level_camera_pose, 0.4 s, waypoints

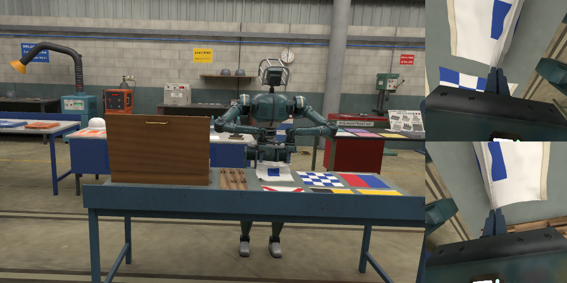R 358 571 2162, -1 100 1, 0 1 -100, 2. L 549 569 2153, -1 100 0, 1 0 100, 2. Base. Camera 663, 1 20 98, 100 -3 0
R589643791499600501500501400002 L637642788499600500501500600002 B500500500

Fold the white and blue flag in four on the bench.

R589651783500600509500509400000 L637650781500600508501492600000
